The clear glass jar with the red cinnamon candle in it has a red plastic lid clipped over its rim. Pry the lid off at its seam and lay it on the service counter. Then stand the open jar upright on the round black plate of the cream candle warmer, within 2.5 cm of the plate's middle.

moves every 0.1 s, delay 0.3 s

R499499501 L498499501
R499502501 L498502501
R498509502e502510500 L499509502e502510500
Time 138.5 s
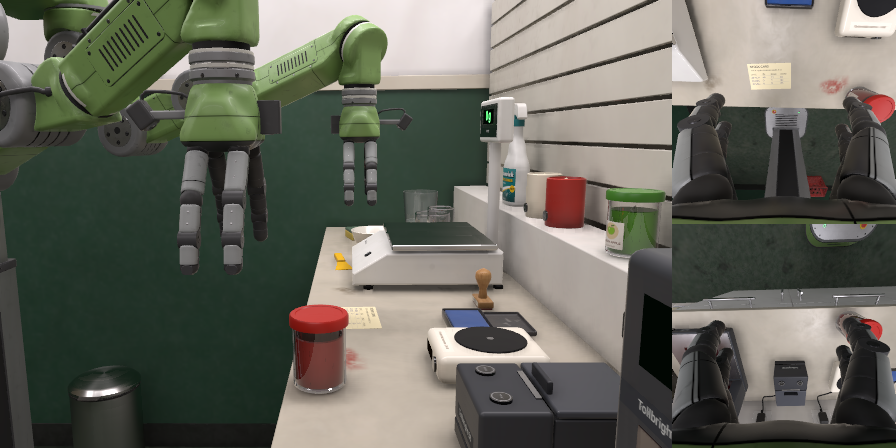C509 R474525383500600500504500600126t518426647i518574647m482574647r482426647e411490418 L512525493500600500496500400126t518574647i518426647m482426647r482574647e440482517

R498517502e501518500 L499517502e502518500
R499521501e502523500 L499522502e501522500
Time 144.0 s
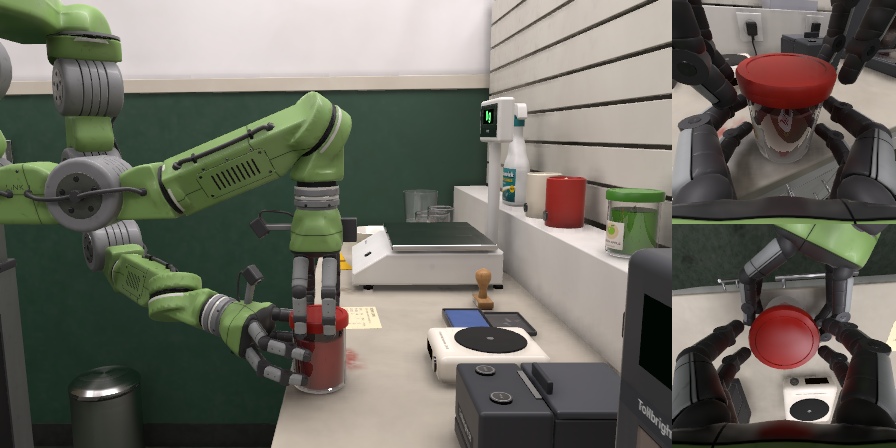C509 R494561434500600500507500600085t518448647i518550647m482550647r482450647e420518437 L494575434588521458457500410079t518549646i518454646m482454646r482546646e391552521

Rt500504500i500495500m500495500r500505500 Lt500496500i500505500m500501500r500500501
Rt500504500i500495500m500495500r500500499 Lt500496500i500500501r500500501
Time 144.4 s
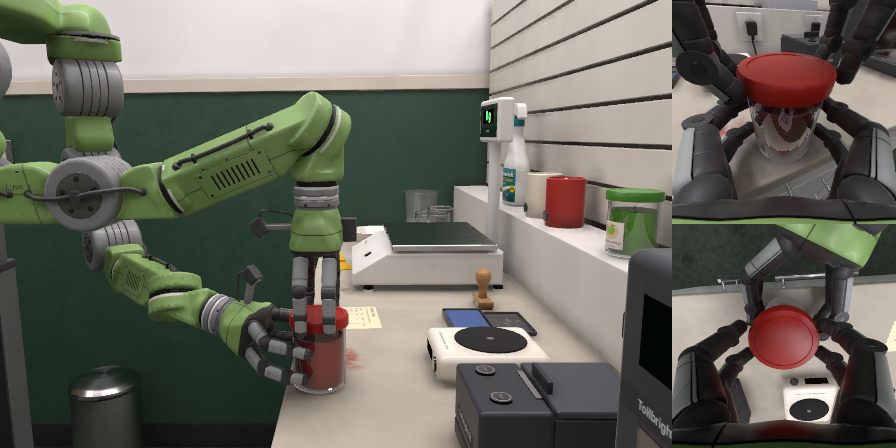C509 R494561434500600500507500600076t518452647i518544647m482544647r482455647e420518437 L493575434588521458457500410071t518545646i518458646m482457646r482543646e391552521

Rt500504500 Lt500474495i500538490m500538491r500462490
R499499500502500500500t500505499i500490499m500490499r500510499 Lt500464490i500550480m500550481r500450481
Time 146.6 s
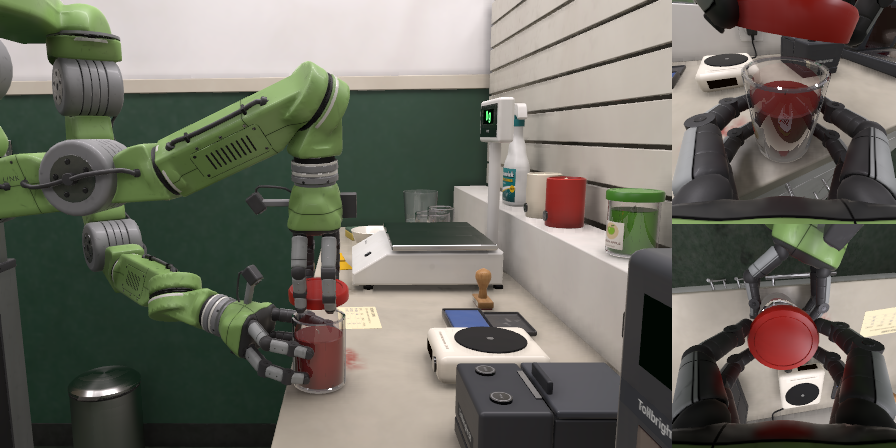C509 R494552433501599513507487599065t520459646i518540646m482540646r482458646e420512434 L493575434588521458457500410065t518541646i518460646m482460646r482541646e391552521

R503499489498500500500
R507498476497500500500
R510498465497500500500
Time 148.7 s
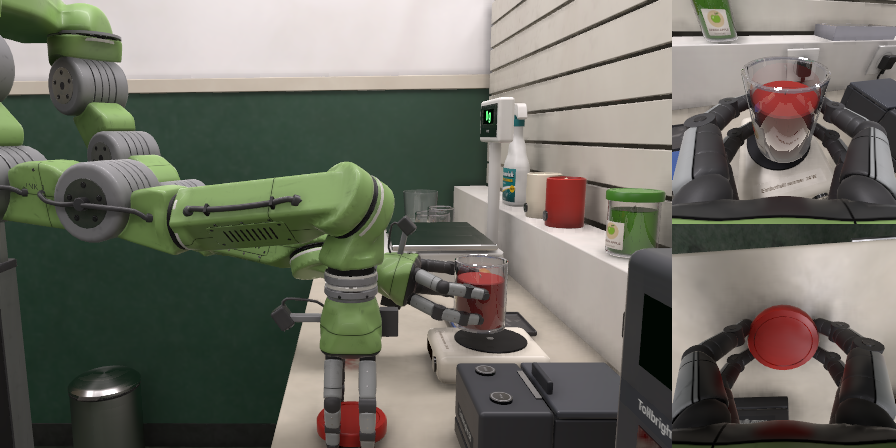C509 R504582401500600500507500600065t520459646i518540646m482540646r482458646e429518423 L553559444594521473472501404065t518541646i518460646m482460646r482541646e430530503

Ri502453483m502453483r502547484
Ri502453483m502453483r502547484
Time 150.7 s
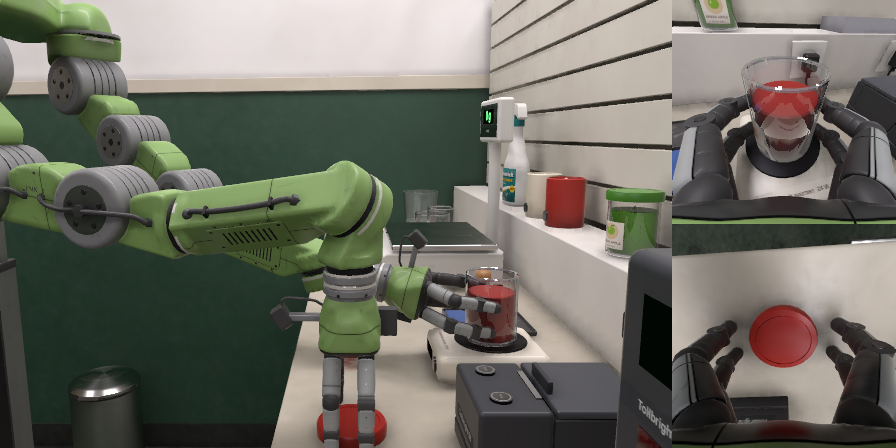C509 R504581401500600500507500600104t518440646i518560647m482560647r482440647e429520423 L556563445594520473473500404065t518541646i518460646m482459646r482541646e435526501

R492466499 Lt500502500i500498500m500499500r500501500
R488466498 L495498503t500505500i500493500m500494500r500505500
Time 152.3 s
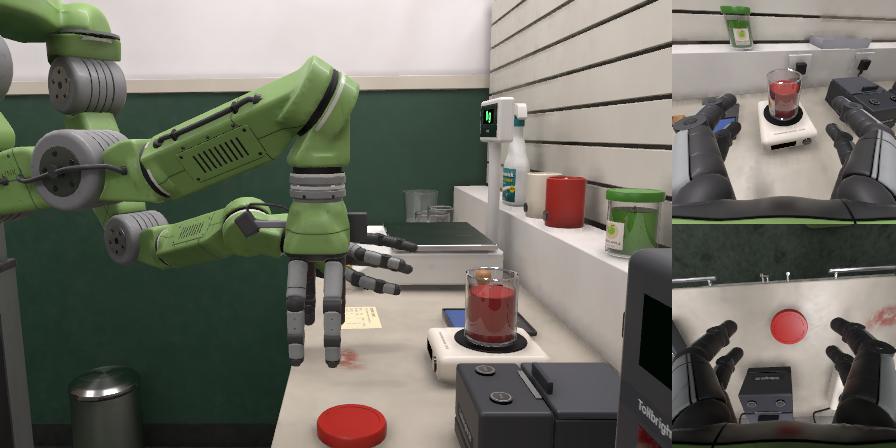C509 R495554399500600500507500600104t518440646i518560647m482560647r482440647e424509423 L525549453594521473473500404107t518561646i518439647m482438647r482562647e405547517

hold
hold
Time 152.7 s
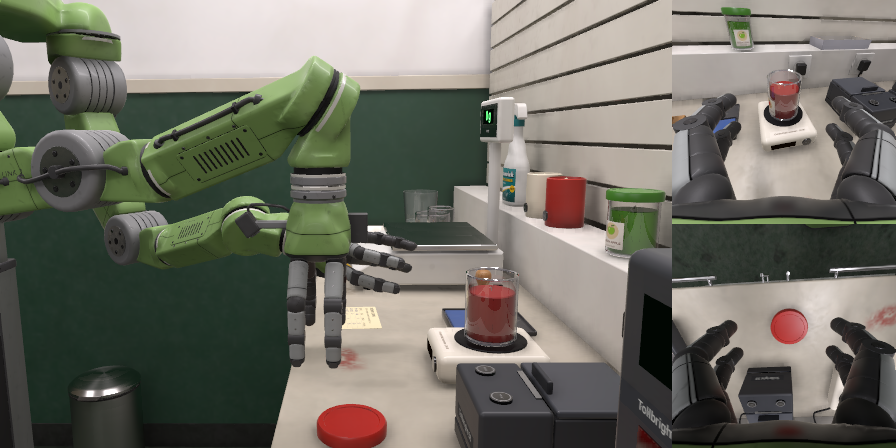C509 R496554399500600500507500600104t518440646i518560647m482560647r482440647e424509423 L525548453594520474473500404107t518561646i518439647m482438647r482562647e405548517

L499499501
hold
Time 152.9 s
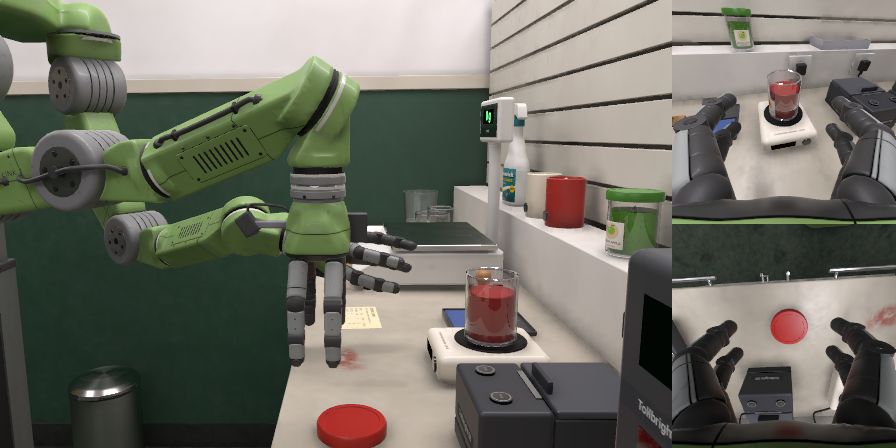C509 R495554399500600500507500600104t518440646i518560647m482560647r482440647e424509423 L525548453594520474473500404107t518561646i518439647m482438647r482562647e405548517

hold
hold
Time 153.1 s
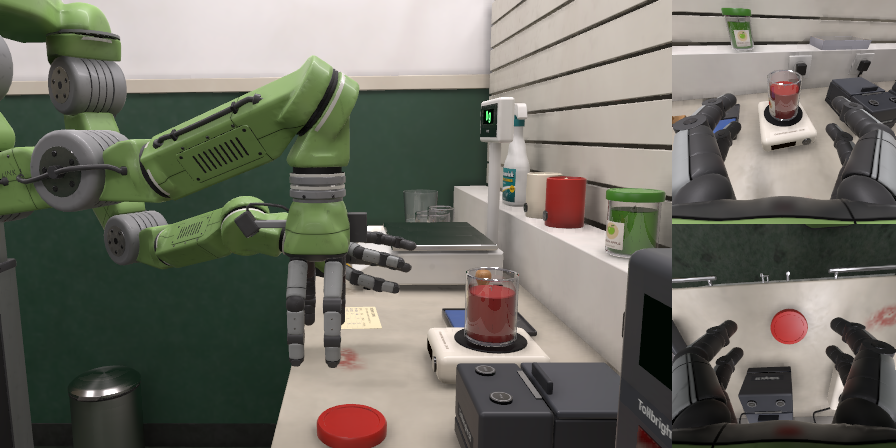C509 R495554399500600500507500600104t518440646i518560647m482560647r482440647e424509423 L525548453594520474473500404107t518561646i518439647m482438647r482562647e405548517

hold
hold
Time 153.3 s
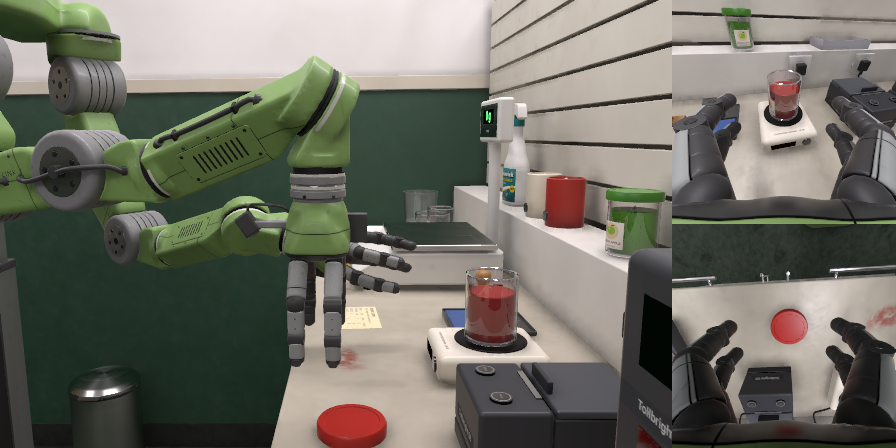C509 R495554399500600500507500600104t518440646i518560647m482560647r482440647e424509423 L525548453594520474473500404107t518561646i518439647m482438647r482562647e405548517

done
